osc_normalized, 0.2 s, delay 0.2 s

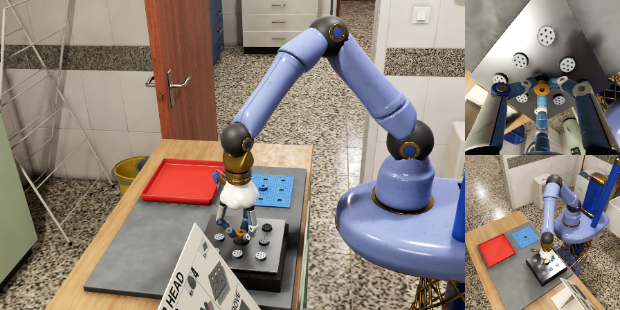R 463 198 102, 0 1 -100, -95 -32 -1, 24, tips 0 -20 147, 16 10 146, -19 9 147. Base. Camera 287 1148 841, 17 -86 -48, -98 -17 -5

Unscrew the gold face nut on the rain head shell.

[-0.003, 0.000, 0.001, 0.000, 0.001, -0.628, 0.55, 0.000, -0.007, 0.002, 0.006, 0.004, 0.000, -0.013, 0.012, 0.001, 0.000, 0.000, 0.000]
